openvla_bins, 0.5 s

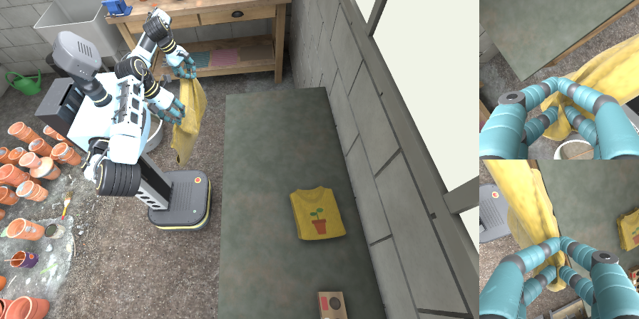R -217 -148 827, 39 46 79, 88 6 -47, 0, tips 18 -4 131, 19 5 133, -19 7 130, -19 -9 131. L -216 -370 1009, 39 46 80, -55 81 -20, 0, tips 19 3 130, 19 -5 132, -19 -6 130, -19 12 131. Base. Camera 1805, -11 -50 -86

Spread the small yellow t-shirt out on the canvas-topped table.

127 128 128 128 128 128 0 128 128 128 128 128 128 128 128 128 128 128 128 127 128 128 128 129 128 0 128 128 128 128 128 128 128 128 128 128 128 128 128 128 128
